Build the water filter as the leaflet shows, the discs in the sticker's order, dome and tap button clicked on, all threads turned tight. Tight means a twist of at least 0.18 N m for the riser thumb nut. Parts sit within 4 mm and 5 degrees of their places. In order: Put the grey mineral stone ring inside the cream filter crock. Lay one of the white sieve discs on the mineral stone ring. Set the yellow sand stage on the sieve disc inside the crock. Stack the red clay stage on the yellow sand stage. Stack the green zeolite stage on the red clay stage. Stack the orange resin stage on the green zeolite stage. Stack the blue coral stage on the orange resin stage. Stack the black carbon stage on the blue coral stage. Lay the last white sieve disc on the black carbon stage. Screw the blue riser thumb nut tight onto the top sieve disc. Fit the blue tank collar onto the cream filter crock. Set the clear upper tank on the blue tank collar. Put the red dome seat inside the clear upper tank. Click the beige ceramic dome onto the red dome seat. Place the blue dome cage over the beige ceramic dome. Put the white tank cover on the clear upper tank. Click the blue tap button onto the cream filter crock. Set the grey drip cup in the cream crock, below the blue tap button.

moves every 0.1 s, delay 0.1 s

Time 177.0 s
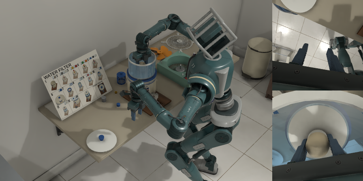C540 R510832712500600500582500557051e560781768 L502840611500600500557500582050e551805557

hold
hold
hold
R500499500
R500490500
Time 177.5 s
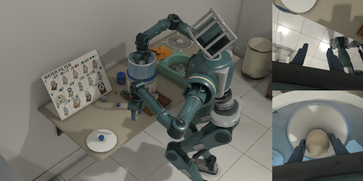C540 R510832712500600500582500557062e560781769 L502840611500600500557500582050e551805556

R500477500
R500463500
R500455500
R500453501500498500500
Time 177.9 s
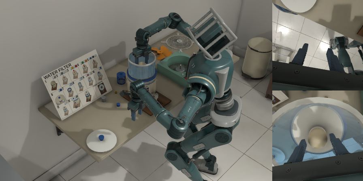C540 R510820712500600500582501557062e561775766 L502840611500600500557500582050e551805556

R498456504501496500467
R491463517501491502500
R484473530501486503500
R478488540501483503500e504499507
